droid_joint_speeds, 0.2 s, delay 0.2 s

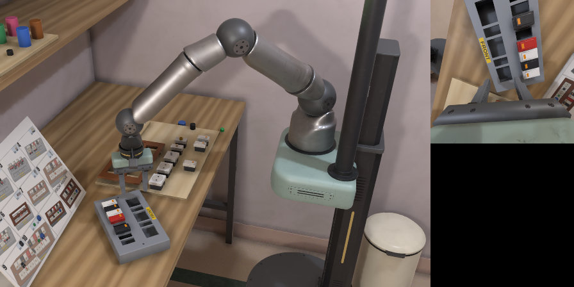R joints -44 47 -14 90 15 45 83, 522 323 85, 0 0 -100, 86 51 1, 53. Torso joints 529. Base. Camera 23 1431 996, 19 -83 -53, -97 -24 2

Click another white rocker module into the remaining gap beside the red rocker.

[0.16, -0.38, -0.16, 0.83, 0.15, -0.41, 0.10, 0.50, 0.000, 0.000, 0.000, 0.00]
